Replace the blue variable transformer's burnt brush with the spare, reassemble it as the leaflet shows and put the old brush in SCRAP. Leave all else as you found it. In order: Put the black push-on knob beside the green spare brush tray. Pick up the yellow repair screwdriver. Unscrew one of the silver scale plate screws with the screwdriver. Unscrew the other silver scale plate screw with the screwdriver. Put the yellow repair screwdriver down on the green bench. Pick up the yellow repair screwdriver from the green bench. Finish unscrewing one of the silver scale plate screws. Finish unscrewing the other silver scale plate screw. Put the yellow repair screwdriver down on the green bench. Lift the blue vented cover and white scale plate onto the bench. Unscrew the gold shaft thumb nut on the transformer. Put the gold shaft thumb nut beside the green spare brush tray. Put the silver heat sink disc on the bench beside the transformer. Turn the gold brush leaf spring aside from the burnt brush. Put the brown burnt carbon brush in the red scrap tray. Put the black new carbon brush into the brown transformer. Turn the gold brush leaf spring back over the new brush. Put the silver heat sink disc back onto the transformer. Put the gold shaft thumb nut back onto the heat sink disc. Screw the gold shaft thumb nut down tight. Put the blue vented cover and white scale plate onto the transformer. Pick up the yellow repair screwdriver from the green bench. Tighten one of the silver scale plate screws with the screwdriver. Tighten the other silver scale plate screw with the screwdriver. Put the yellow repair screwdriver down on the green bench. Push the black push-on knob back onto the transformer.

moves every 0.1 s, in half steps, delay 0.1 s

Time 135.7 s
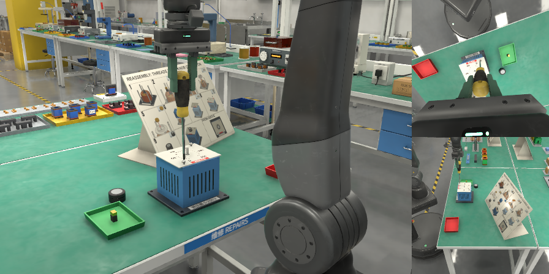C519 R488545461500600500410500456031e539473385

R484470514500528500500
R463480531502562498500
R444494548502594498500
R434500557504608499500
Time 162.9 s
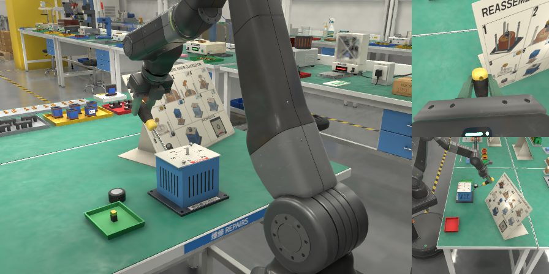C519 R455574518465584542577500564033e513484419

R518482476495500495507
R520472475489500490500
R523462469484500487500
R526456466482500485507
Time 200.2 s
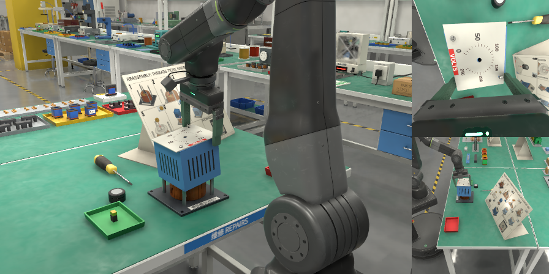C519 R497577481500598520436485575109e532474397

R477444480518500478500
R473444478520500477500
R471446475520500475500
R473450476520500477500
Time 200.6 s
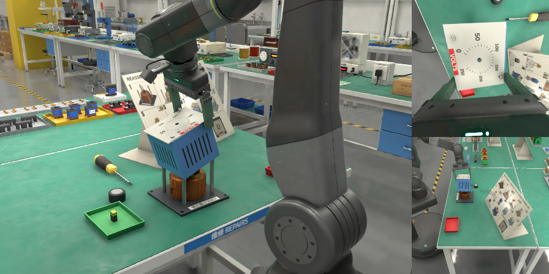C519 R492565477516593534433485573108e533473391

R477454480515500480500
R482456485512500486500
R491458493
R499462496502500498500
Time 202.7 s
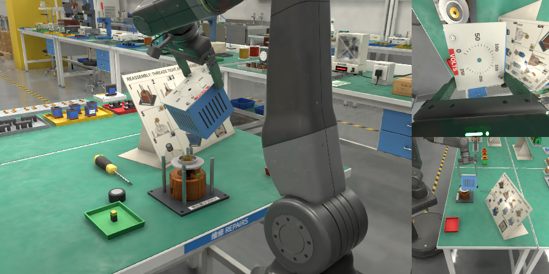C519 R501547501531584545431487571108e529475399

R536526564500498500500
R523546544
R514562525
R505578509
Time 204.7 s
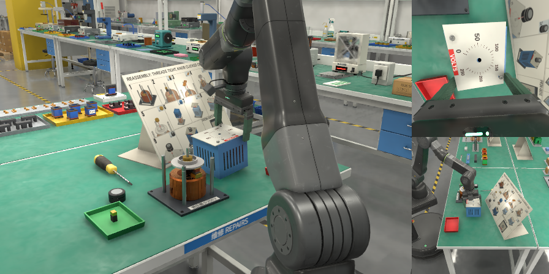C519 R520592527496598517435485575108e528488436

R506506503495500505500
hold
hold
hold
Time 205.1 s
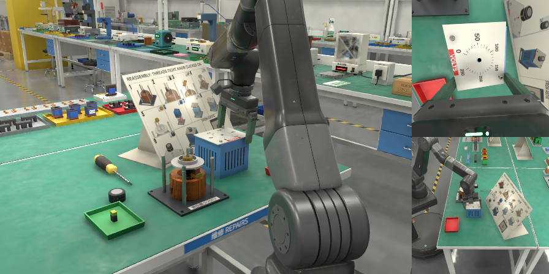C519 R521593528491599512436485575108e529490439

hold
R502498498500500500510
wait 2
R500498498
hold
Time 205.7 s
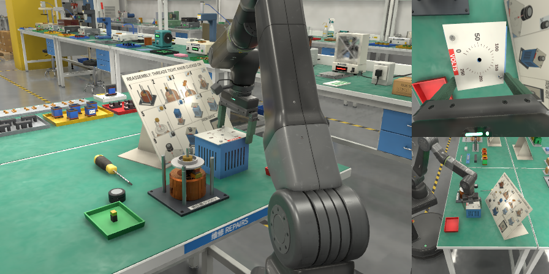C519 R522593528491599512436485575110e530490439

R500496498
R500494498
R500490498
R500488498
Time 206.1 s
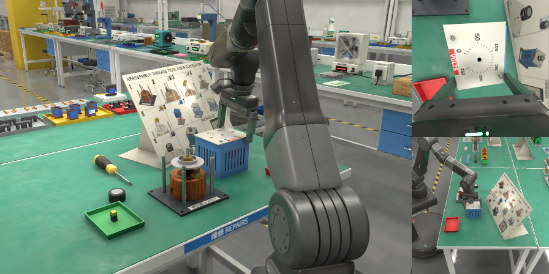C519 R522593528491599512436485575110e530490439

R500482498
R501476496
R499468494500502500500
R494464485500512500500
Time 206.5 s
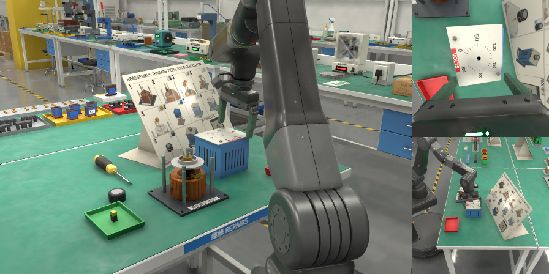C519 R522589527491599512436485576110e530489438

R473468455496540499500
R452474422494568499500
R442480406492582499500
R439484401490586498500
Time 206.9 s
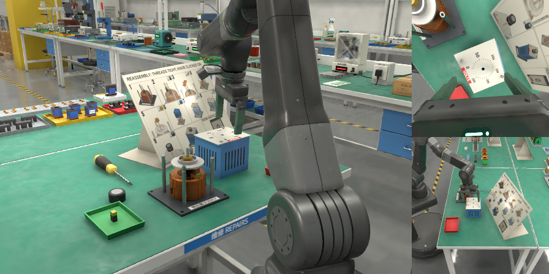C519 R515582516495599512467487593110e528484428

R437490399490588500500
R437492399492588501500
R437494399491588503500
R440496404491584505500
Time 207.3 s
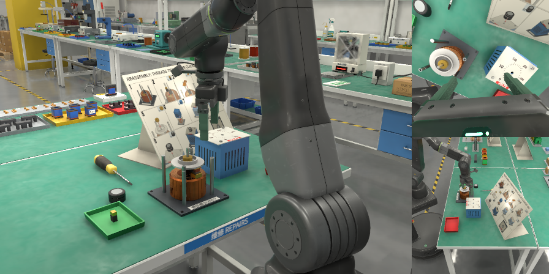C519 R502580494502600506531493595110e526479414

R448498417491572505500
R458500433493558505500
R471500455495538503500
R484498475498522502500
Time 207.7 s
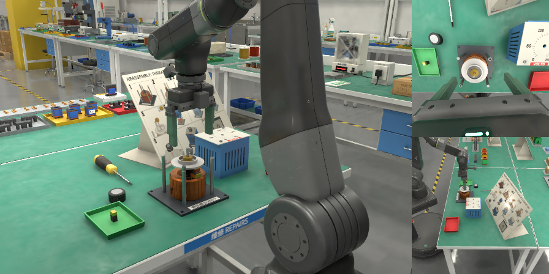C519 R491580478501600501572499569110e526476405

R492500489498510502500
R497500493498504502500
R499498496500502500500
hold
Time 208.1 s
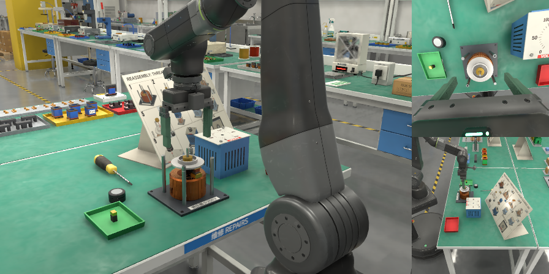C519 R490580476500600500577500563110e526476404

R500500498500500500500
hold
hold
R500498498500500500460
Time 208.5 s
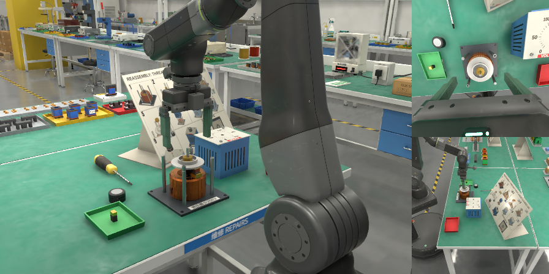C519 R490580476500600500577500563110e526476404

R500502498500506500460
R500506498500514500460
R500512498500526500460
R500518498500536500460
R500522498500546500463
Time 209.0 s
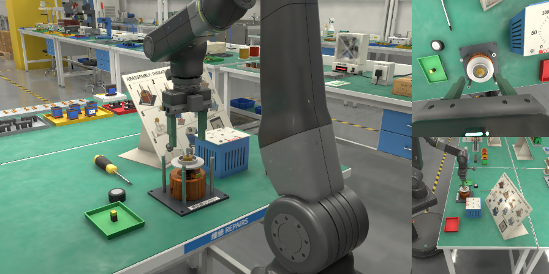C519 R490582476500600500584500555070e525476404

R500526498500554500500
R500528498502556500500
R500526498502552500500
R500518500500532500500
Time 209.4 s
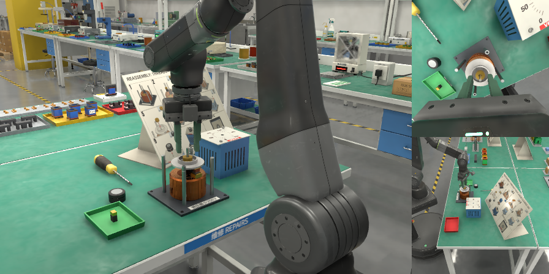C519 R490588476500600500598500519033e523477407

R500514498500512500500
hold
hold
hold
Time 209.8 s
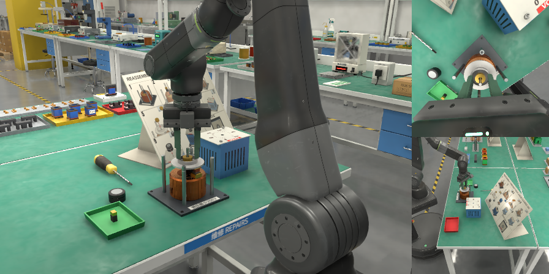C519 R490591476500600500600500505033e522478408

R500498498500500500467
hold
hold
hold
hold
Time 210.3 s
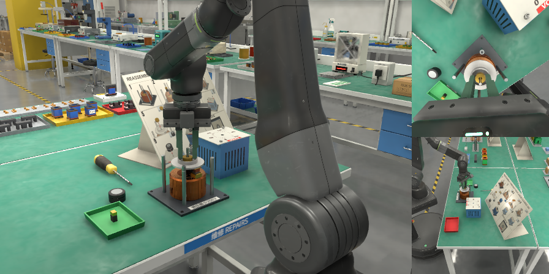C519 R490591476500600500600500505023e522478408

hold
R500500500500488500500
R500500500500466502500
R500500500500436502500
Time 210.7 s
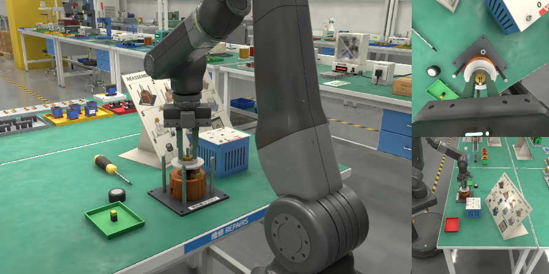C519 R490591475500600500599500512023e522478408

R500500500500406500500
R500500500502388500500
R500500500502382500500
R500500500502380500500
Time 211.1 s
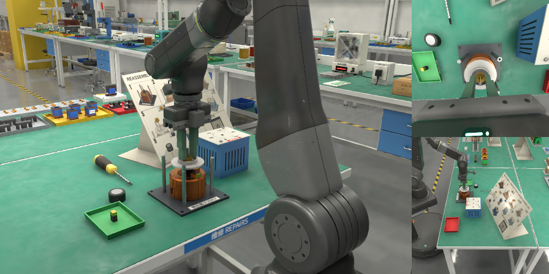C519 R490591475500600500568500574022e522478408

R500500500500380500500
R498500500500382500500
R498500500502382500500
R498500500502382500500
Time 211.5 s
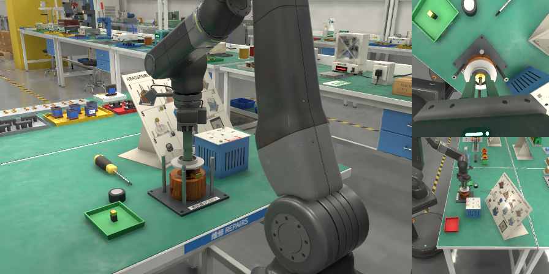C519 R490591476500600499485501599022e522478408

R498500498502380500500
R498500498502380502500
R498500498500382502500
R500500498500382500500
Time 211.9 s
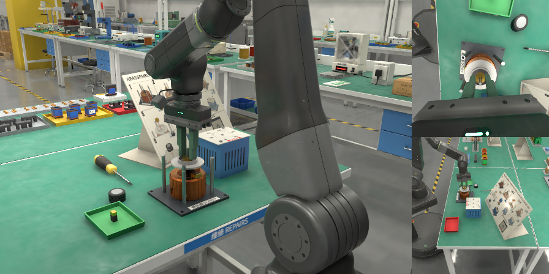C519 R490591476500600500414500551022e522478408

R500500498500380500500
R500500498500394500500
R500500498500420500500
R500500498500450500500
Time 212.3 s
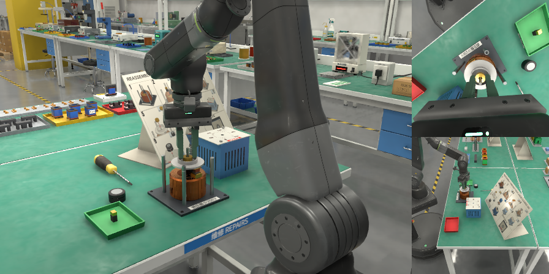C519 R490591476500600500404500473022e522478408

hold
hold
R500500498500500500500
hold
R500500498500500500510
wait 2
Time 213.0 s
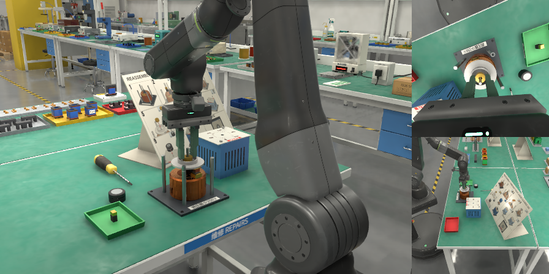C519 R490591476500600500409500458022e522478408

hold
R500498498500512500500
R500498498500534500500
R500498498502562500500
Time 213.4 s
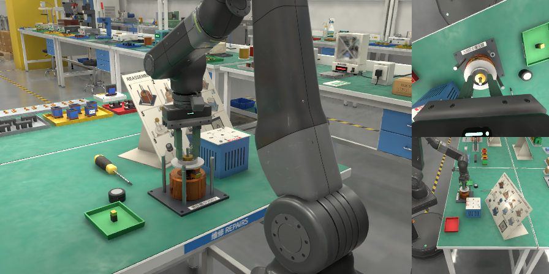C519 R490591476500600500408500462032e522478408

R500500498502590500500
R500500498500606500500
R500500498500610500500
R500498498500612500500
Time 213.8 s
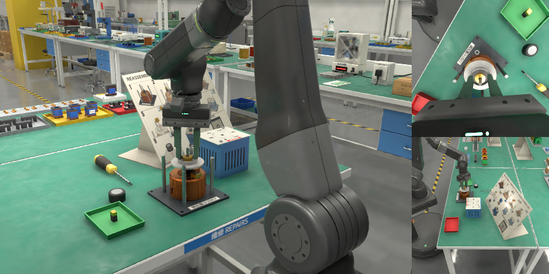C519 R490591476500600500402500521032e522478408

R500498498500612500500
R502498498500612500500
R500500498500610500500
R500498498500610500500
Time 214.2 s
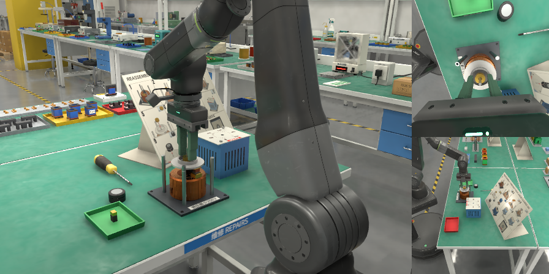C519 R490591476500600500450500587032e522478408

R500498498500612500500
R500498498500612500500
R500500498500612500500
R500500498500612500500
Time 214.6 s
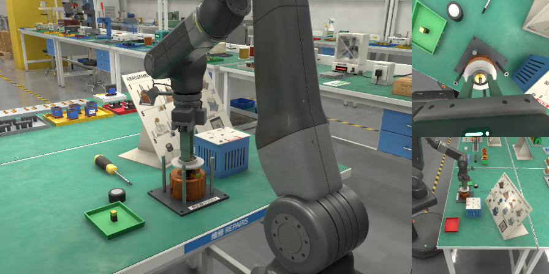C519 R490591476500600500531500595032e522478408

R500500498500610500500
R500498498500610500500
R500498498500612500500
R500498498500612500500
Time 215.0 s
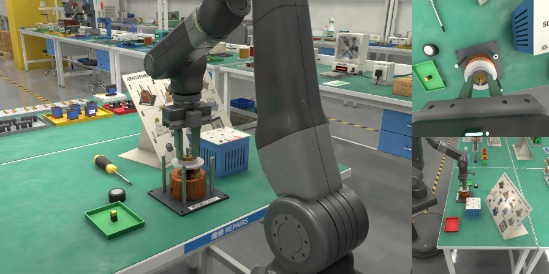C519 R490591476500600500591500542032e522478408

R500500498500610500500
R500500498500610500500
R500500498500612500500
R500498500500612500500
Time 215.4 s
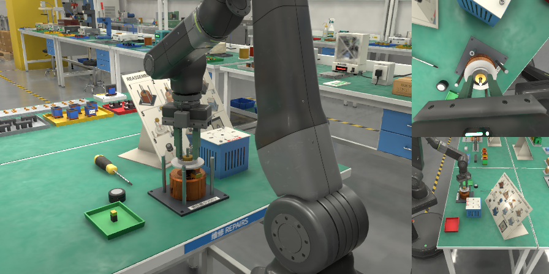C519 R490591476500600500592500461032e522478408

R500498500500612500500
R502498498502612500500
R502498498502610500500
R500498498500610500500
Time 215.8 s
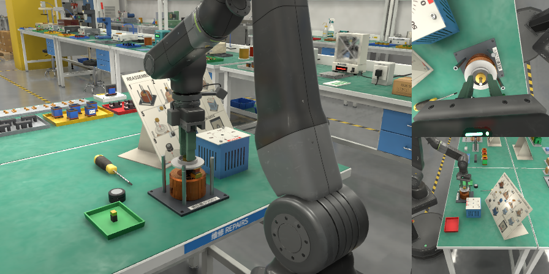C519 R490591476500600500532500405032e522478408

R500500498500612500500
R500500498500600500500
R500498498500576500500
R500498498500548500500
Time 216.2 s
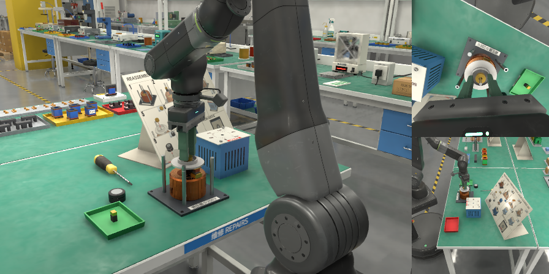C519 R490591476500600500455500411032e522478408

R500500498500522500500
hold
hold
hold
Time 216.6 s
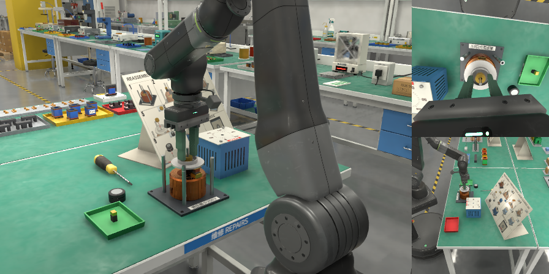C519 R490591476500600499436500423032e522478408

R500498498502500500468
hold
hold
hold
hold
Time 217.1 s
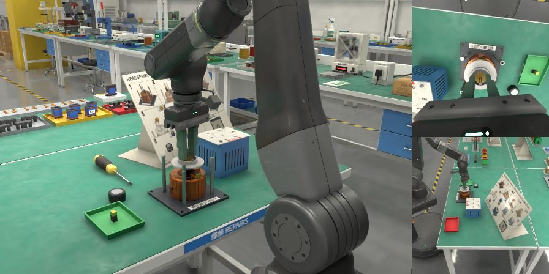C519 R490591476500600500436500423024e522478408

hold
R500500498500486500500
R500500498500464500500
R500500498500438500500
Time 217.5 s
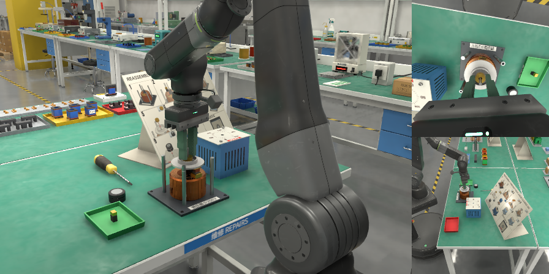C519 R490591476500600500442500418023e522478408

R500500498500412500500
R500500498500394500500
R500500498500388500500
R500500498500388500500
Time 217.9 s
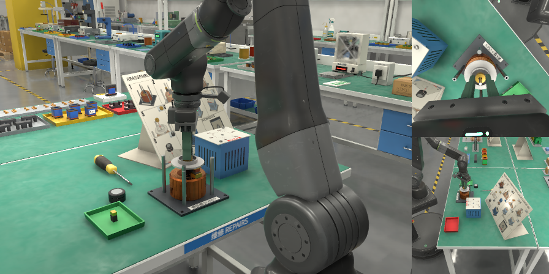C519 R490591476500600500506500400023e522478408

R500500498500390500500
R500500498500390500500
R500500498500388500500
R500500498502388500500
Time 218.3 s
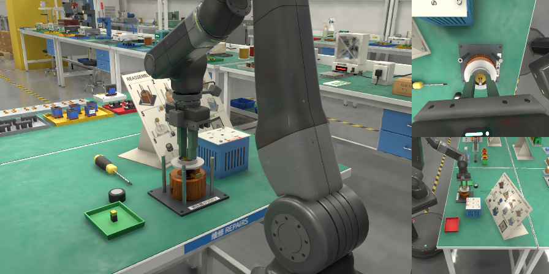C519 R490590476500600500578500437023e522478408

R500500498502388500500
R500500498500388500500
R500500498500388500500
R500500498500390500500
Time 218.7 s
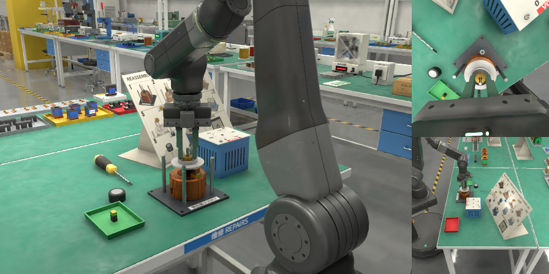C519 R490590476500600500599500516023e522478408

R500500498500390500500
R500500498500388500500
R500500498500388500500
R500500498500388500500
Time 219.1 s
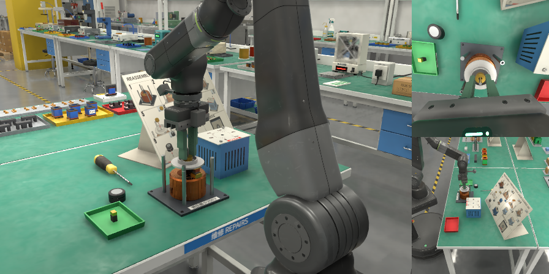C519 R490590476500600500555500584023e522478408

R500500498500388500500
R500500498500388500500
R500500498500390500500
R500500498500390500500
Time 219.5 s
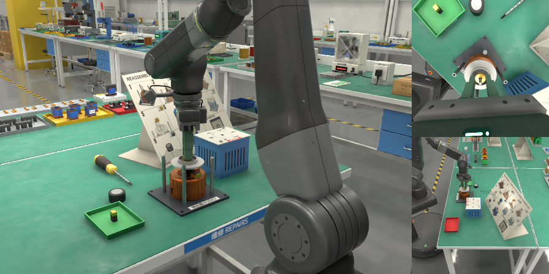C519 R490590476500600500475500597023e522478408

R500500498500388500500
R500500498500388500500
R500500498500388500500
R500500498500388500500
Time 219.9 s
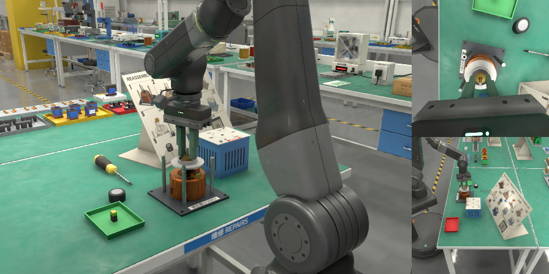C519 R490590476500600500412500547023e522478408

R500500498500388500500
R500500498500402500500
R500500498500424500500
R500500498500450500500
